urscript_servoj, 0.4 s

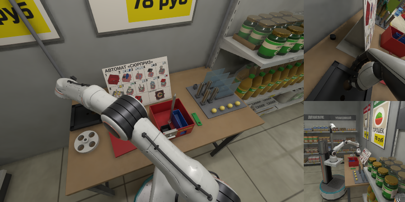R joints -65 54 58 -52 91 110, 451 612 26, 3 29 -96, 48 -84 -24, 30, tips 21 42 177, 34 93 178, 9 93 178, -14 58 82, -31 58 75. Torso joints 428. Base. Camera 17 175 722, 63 12 -77, 19 -98 0
servoj([-1.1325, 0.9463, 1.0135, -0.8991, 1.5860, 1.9216])
rq_move(200)
set_thumb([0.021, 0.042, 0.177])
set_index([0.034, 0.093, 0.178])
set_middle([0.009, 0.093, 0.178])
set_ring([-0.014, 0.058, 0.082])
set_little([-0.031, 0.058, 0.075])
set_torso([0.428])
set_base([0.000, 0.000, 0.0000])

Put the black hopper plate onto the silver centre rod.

servoj([-1.1284, 0.8432, 1.0345, -0.9279, 1.6771, 1.8468])
rq_move(227)
set_thumb([0.023, 0.062, 0.172])
set_index([0.033, 0.085, 0.176])
set_middle([0.008, 0.084, 0.175])
set_ring([-0.014, 0.060, 0.080])
set_little([-0.031, 0.059, 0.072])
set_base([0.000, 0.000, -0.0005])
